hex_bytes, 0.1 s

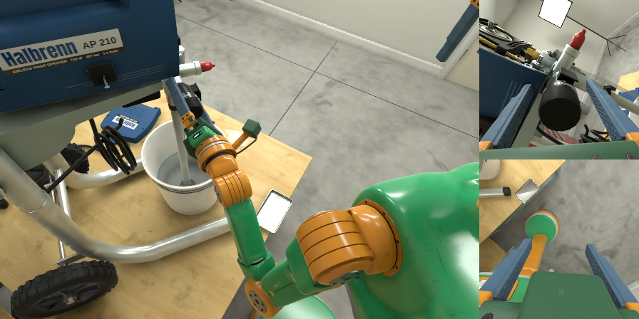R 426 305 466, 0 100 0, 97 0 24, 80. L -83 428 450, -43 -4 90, 47 84 26, 80. Camera 1023, 5 82 57, 100 -6 0

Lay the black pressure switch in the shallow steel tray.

8037FE8018008008000008038037FA7E67EEA80008
